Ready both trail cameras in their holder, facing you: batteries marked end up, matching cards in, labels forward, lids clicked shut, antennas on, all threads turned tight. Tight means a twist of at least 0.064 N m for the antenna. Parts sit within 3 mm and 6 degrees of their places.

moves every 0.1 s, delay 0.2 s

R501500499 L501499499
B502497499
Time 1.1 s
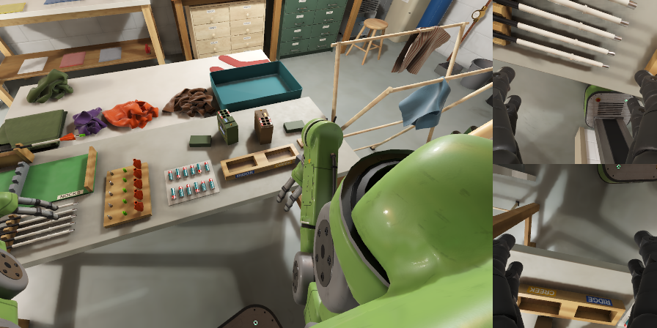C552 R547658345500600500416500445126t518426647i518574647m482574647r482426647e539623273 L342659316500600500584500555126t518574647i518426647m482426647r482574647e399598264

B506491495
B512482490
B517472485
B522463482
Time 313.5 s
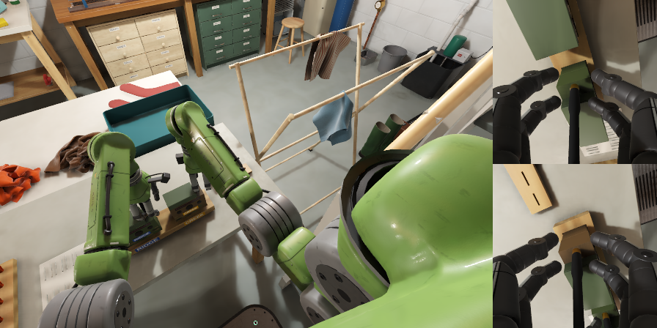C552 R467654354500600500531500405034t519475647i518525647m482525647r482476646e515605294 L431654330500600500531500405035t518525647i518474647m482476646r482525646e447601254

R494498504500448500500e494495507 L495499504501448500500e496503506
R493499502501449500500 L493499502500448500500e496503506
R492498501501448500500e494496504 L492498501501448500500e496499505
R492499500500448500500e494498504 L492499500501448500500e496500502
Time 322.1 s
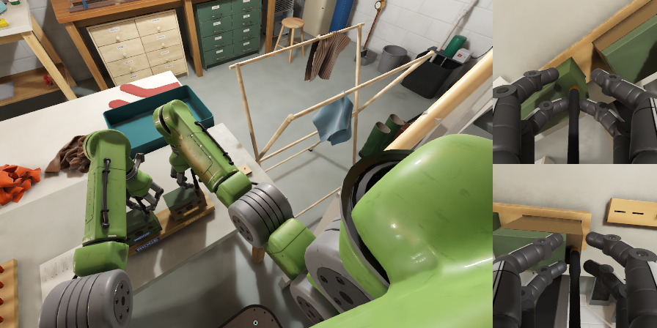C552 R459654355500600500577500564024t519480646i518520646m482514646r482486646e510601297 L426655333500600501600500493035t518525647i518474647m482487643r482512643e444602258

Rm500482491r500518491
hold
Rm500482491
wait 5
R499498499
hold
hold
hold
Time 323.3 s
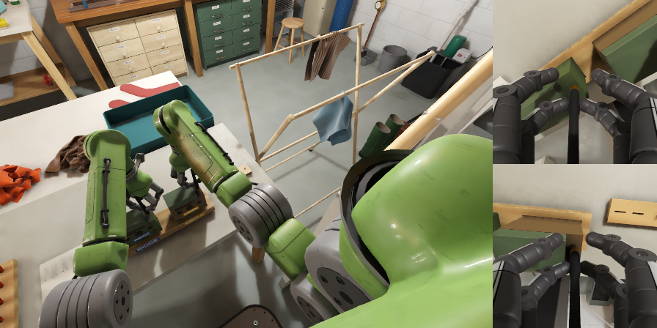C552 R459654355500600500577500564024t519480646i518520646m482512645r482487644e510601297 L426655333500600501600500493035t518525647i518474647m482487643r482512643e444602258

R500500498
R500502498
R500503498
R500504499500503499500
R503504500500521499500
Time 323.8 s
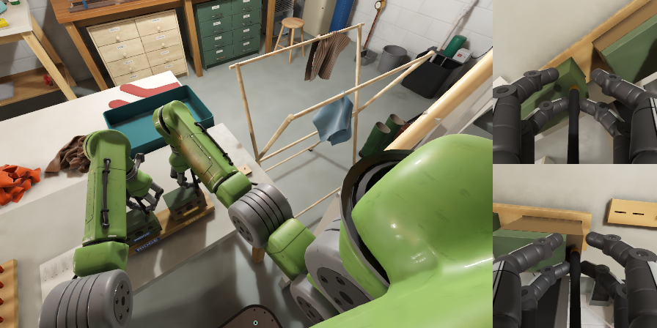C552 R459655355500600500577500564024t519480646i518520646m482512644r482488644e510602297 L426655333500600501600500493035t518525647i518474647m482487643r482511643e444602258

R506503501500540500500
R507503501500549501500
R507503500500547500500
R505503499500530500500
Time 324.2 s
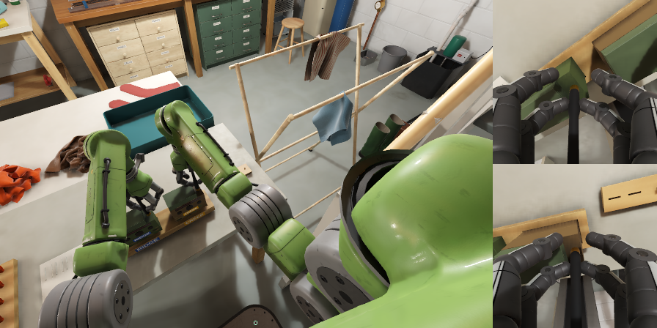C551 R460655356500600500596500529024t519480646i518520646m482512644r482488644e510603298 L426656333500600501600500493035t518525647i518474647m482487643r482512643e444602258

R502502500500511500500
hold
hold
R501499500m500486494r500512495 L500500499m500513494r500487494
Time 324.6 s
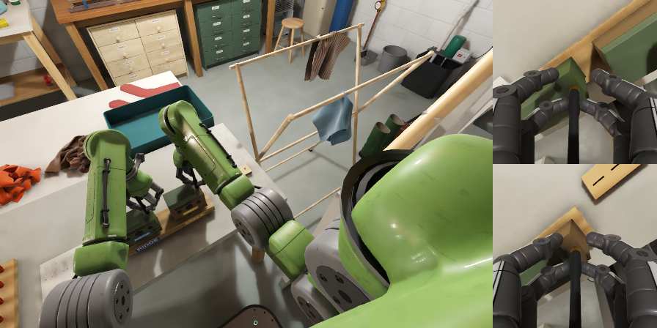C551 R462655356500600500600500493024t519480646i518520646m482512644r482489643e511606298 L426655333500600501600500493035t518525647i518474647m482488643r482512643e444602258

R501497500m500495498r500504498 L500498499m500505498r500495498
Rm500501500r500499500 L500498499t500501500m500499500r500501500
R501498499t500498500i500502500r500499500 L500498498t500502500i500498500
Rt500497500i500503500m500502500r500499500 Lt500503500i500497500m500498500r500501500
R500498499500497500500t500496500i500504500m500502500r500499500 L500498498500498500500t500503500i500496500m500498500r500501500
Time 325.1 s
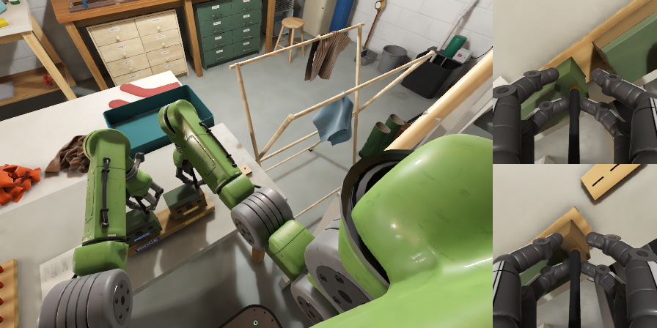C552 R462655356500600500600500493024t519480646i518520646m482513644r482488643e511606297 L427655333500600500600500493035t518525647i518474647m482487643r482513643e445601258

R498496499500482500500t500494500i500506500m500508500r500492501e498499502 L498496499500483500500t500505500i500494500m500492501r500508501e498498503
R495494498500466500500t500490500i500511500m500516501r500484502e498501502 L495494499500466500500t500510500i500490500m500482502r500519502e497494503
R494493497500459500500t500488500i500512500m500519501r500481502 L494493497500459500500t500507500i500493500m500482503r500518503
R494493497500461500500m500514502r500485502 L494493496500461500500m500486502r500514502
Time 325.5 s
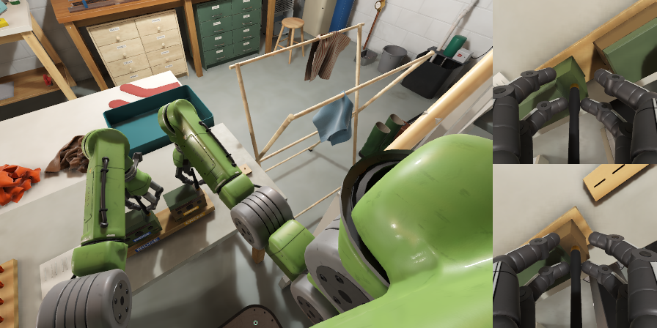C552 R461654356500600500600500505032t519476647i518524647m482516645r482485644e511605298 L426654333500600500600500504042t518529647i518471647m482484644r482516643e444601258

R497496497500476500500m500508501r500491501 L497496497500476500500r500507501
L499498498500491500500
Rm500502500r500498500 Lm500498501
hold
